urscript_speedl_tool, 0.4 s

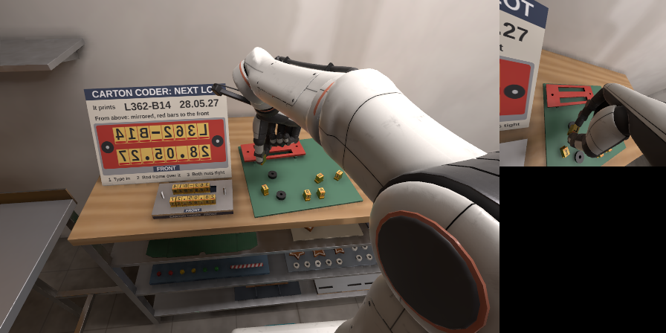R 53 468 556, -6 99 -12, 51 13 85, 10, tips 30 36 178, 30 72 175, 9 62 105, -14 57 94, -31 56 87. Base. Camera 593, 0 68 73, 100 0 0

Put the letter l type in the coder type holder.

speedl(in_tool([0.127, -0.113, 0.049, 0.07, -0.11, -0.71]), a=5)
rq_move(255)
set_thumb([0.000, 0.000, 0.000])
set_index([0.000, 0.000, 0.000])
set_middle([0.000, 0.000, 0.000])
set_ring([0.000, 0.000, 0.000])
set_little([0.000, 0.000, 0.000])
set_base([0.000, 0.000, 0.000])
